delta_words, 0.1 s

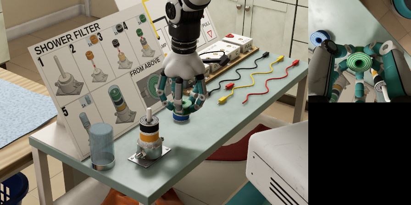R 66 624 1113, 0 100 0, -77 0 -63, 39, tips 0 -27 146, 25 -8 146, 17 22 145, -16 23 146, -26 -8 146. Camera 730, 0 49 87, 100 1 0

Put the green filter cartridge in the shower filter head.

R left 23 up 43 near 19 tipaway 0 close 15t500521488i472509482m481476482r519474481l530509481
